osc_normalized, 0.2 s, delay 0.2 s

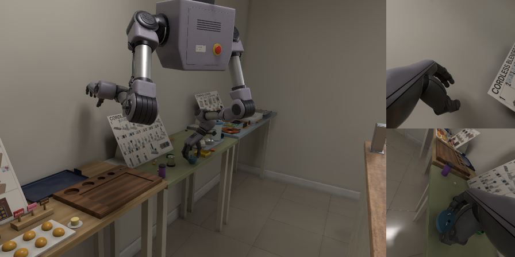R 197 -183 822, 0 0 -100, 13 99 0, 51, tips 15 10 125, 23 76 125, 5 76 125, -11 40 65, -27 38 58. L 370 281 1144, 67 -2 -74, -72 22 -66, 40, tips 15 -19 124, 23 -74 125, 5 -75 125, -13 -75 122, -34 -75 109. Base. Camera -985 782 1393, 75 -61 -26, -62 -78 6

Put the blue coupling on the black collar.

[0.014, -0.047, 0.273, 0.000, 0.000, 0.000, 0.26, 0.000, 0.007, -0.003, 0.000, -0.009, -0.003, 0.000, -0.010, -0.003, 0.000, 0.000, -0.013, 0.000, 0.000, -0.008, 0.000, 0.000, 0.000, 0.000, 0.000, 0.000, 0.16, 0.000, 0.000, 0.000, 0.000, 0.000, 0.000, 0.000, 0.000, 0.000, 0.000, 0.000, 0.000, 0.000, 0.000, 0.000, 0.000, 0.000, 0.000]
